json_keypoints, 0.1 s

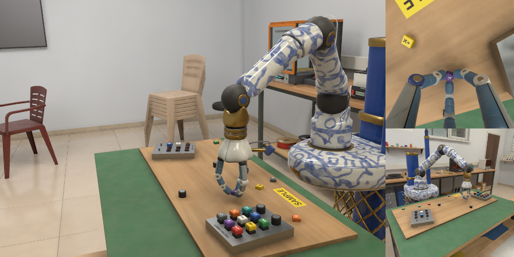R 532 231 42, 1 0 -100, 82 58 1, 17, tips 0 -16 146, 15 8 147, -15 8 146. Base. Camera 892 1092 462, -27 -93 -25, -96 28 -4
{"arm": {"points": [530.3, 231.3, 161.8, 516.5, 220.6, 41.7, 547.0, 242.2, 42.1], "thumb": [0.0, -16.2, 146.1], "index": [15.0, 7.9, 146.8], "middle": [-14.9, 7.9, 146.4]}, "base": [0.0, 0.0, 0.000]}

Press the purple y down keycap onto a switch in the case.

{"arm": {"points": [531.2, 212.3, 188.6, 523.3, 206.3, 68.5, 542.1, 218.4, 68.7], "thumb": [0.0, -11.8, 144.3], "index": [7.3, 4.4, 143.5], "middle": [-7.6, 3.8, 142.7]}}
